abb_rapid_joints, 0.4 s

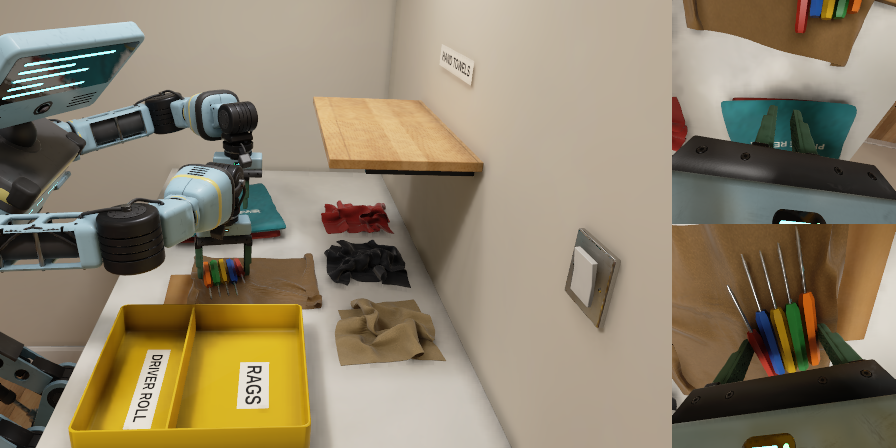R joints 130 12 -92 83 95 -89 -28, 540 -6 27, -1 1 -100, -99 -17 1, 88. L joints 137 34 -88 89 99 -99 -34, 565 179 111, 0 1 -100, -100 0 0, 20. Torso joints 273. Base. Camera 627 -1196 661, 12 91 -40, 99 -10 5
T_ROB_R: MoveAbsJ [130.1,11.7,-92.1,83.5,95.5,-89.3,-27.9], vmax, fine, tool0;
T_ROB_R: g_MoveTo 88.2;
T_ROB_L: MoveAbsJ [136.6,34.0,-87.6,89.4,99.3,-99.0,-33.7], vmax, fine, tool0;
T_ROB_L: g_MoveTo 19.9;
Set_torso [273.4];
Set_base [0.0,0.0,0.0];

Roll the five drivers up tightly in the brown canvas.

T_ROB_R: MoveAbsJ [130.4,12.1,-92.8,83.9,96.2,-88.5,-24.8], vmax, fine, tool0;
T_ROB_R: g_MoveTo 86.6;
T_ROB_L: MoveAbsJ [136.4,34.0,-87.7,89.5,99.2,-98.9,-33.7], vmax, fine, tool0;
Set_torso [275.1];
Set_base [-0.1,0.1,0.0];
